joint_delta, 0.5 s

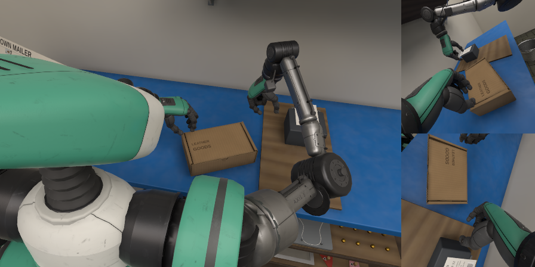R joints 74 45 -41 84 69 -104 -53, 569 -306 933, 2 -48 -87, 22 86 -47, 25, tips 15 19 125, 15 74 126, 6 43 74, -10 40 66, -21 39 59. L joints 56 28 -48 121 55 -70 8, 445 -64 924, 10 -23 -97, -46 85 -25, 20, tips 15 -29 124, 21 -65 125, 4 -62 125, -13 -62 122, -28 -65 109. Torso joints 191. Base. Camera -81 -216 1513, 65 13 -74, 20 -98 0

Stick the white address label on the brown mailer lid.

R648361364158332548234487t500507499i500492499m500500500r500500499l500500500 L501506497518495486508482t500490500i501510500m500510500r500510500l500510500 B500500500
